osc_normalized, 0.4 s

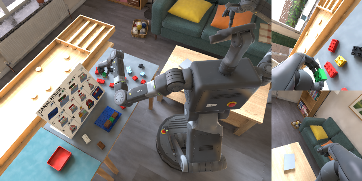R 454 -182 421, 0 0 -100, 100 0 0, 96, tips 15 -12 123, 21 106 124, 4 106 125, -13 107 122, -28 104 102. L 338 649 112, -30 17 -94, -46 -89 -1, 25, tips 15 -27 124, 24 -68 125, 6 -68 125, -10 -41 57, -21 -41 52. Base. Camera -509 416 1207, 53 1 -85, -5 -100 -4

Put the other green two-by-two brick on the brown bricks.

[-0.007, 0.003, 0.003, 0.000, 0.000, 0.000, -1.00, 0.000, 0.000, 0.000, 0.000, 0.000, 0.000, 0.000, 0.000, 0.000, 0.000, 0.000, 0.000, 0.000, 0.000, 0.000, -0.641, -0.139, 0.000, 0.007, 0.004, -0.063, 0.78, 0.002, 0.013, 0.012, -0.001, -0.006, 0.000, 0.001, -0.007, 0.000, 0.003, -0.014, -0.010, -0.004, -0.010, -0.009, 0.000, 0.000, 0.000]
